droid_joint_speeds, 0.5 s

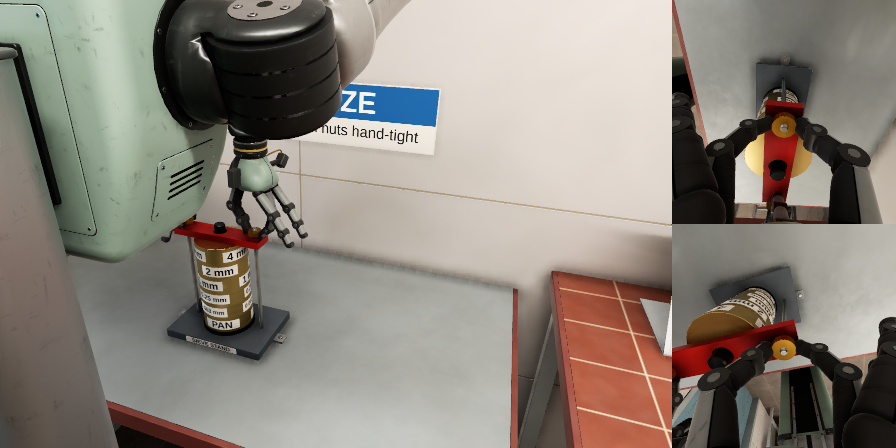R joints 111 12 -117 124 -60 5 -61, 369 -29 257, -1 1 -100, -18 -98 -1, 19, tips 0 -19 144, 23 95 135, 0 17 146, -23 96 135. L joints 109 29 -118 133 -66 0 10, 370 128 256, 1 1 -100, 100 2 1, 19, tips 0 19 144, 23 -94 136, 0 -17 146, -23 -94 136. Torso joints 861. Base. Camera -329 -433 650, 85 29 -43, 33 -94 1

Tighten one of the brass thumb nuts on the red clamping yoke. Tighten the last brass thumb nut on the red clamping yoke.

[-0.13, 0.06, 0.13, -0.01, -0.17, -0.05, 2.05, 0.97, 0.000, 0.000, 0.000, 0.000, -0.022, 0.013, 0.000, 0.000, 0.000, 0.000, -0.020, 0.013, 0.08, -0.03, -0.10, 0.00, 0.10, 0.02, -2.09, 0.97, 0.000, 0.000, 0.000, 0.000, 0.007, 0.002, 0.000, 0.000, 0.000, 0.000, 0.011, 0.007, 0.000, 0.000, 0.000, 0.000]
